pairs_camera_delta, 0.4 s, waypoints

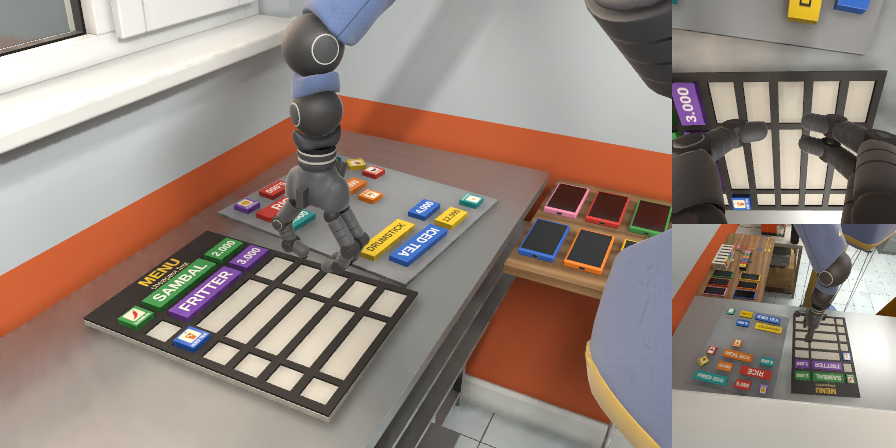R -31 62 1097, -1 87 49, 85 27 -46, 38, tips 0 -31 159, 15 29 160, -15 29 160. Base. Camera 661, 0 -87 -49

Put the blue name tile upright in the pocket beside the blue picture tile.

position x=+116 y=-41 z=+78 rotation rx=+0.0 ry=+3.0 rz=+1.8 grip=+1 thumb thumb_x=+0 thumb_y=+0 thumb_z=+0 index index_x=+0 index_y=+0 index_z=+0 middle middle_x=+0 middle_y=+0 middle_z=+0 | base forward=+0 left=+0 turn_left=+0.0
